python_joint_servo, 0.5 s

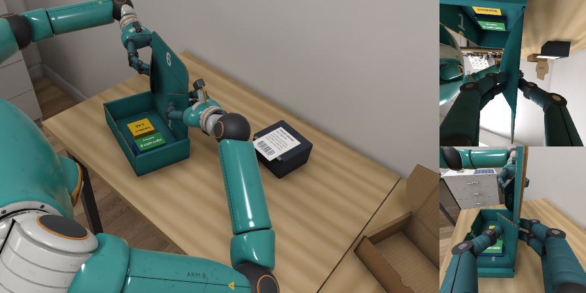R joints 67 43 -36 109 88 -48 63, 490 72 170, 12 92 -38, 99 -11 7, 21, tips 0 -24 145, 12 15 146, -12 13 146. L joints 59 68 -28 74 -34 87 6, 512 239 170, -14 -95 -27, 99 -13 -3, 15, tips 0 15 144, 12 -15 146, -12 -20 146. Torso joints 418. Base. Camera 68 -528 768, 48 51 -71, 78 -62 8
right.servo_j([1.177, 0.742, -0.631, 1.909, 1.533, -0.836, 1.093])
right.gripper.move(0.021)
right.move_thumb(0.000, -0.024, 0.145)
right.move_index(0.012, 0.015, 0.146)
right.move_middle(-0.012, 0.013, 0.146)
left.servo_j([1.038, 1.187, -0.494, 1.289, -0.589, 1.523, 0.101])
left.gripper.move(0.015)
left.move_thumb(0.000, 0.015, 0.144)
left.move_index(0.012, -0.015, 0.146)
left.move_middle(-0.012, -0.020, 0.146)
torso.move(0.418)
base.move(0.000, 0.000, 0.000)

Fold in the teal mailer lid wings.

right.servo_j([1.187, 0.729, -0.638, 1.893, 1.526, -0.833, 1.094])
right.gripper.move(0.007)
right.move_thumb(0.000, -0.016, 0.143)
right.move_index(0.012, 0.009, 0.144)
right.move_middle(-0.012, 0.007, 0.144)
left.servo_j([1.043, 1.178, -0.498, 1.297, -0.593, 1.509, 0.108])
left.gripper.move(0.000)
left.move_thumb(0.000, 0.005, 0.142)
left.move_index(0.012, -0.006, 0.144)
left.move_middle(-0.012, -0.014, 0.145)
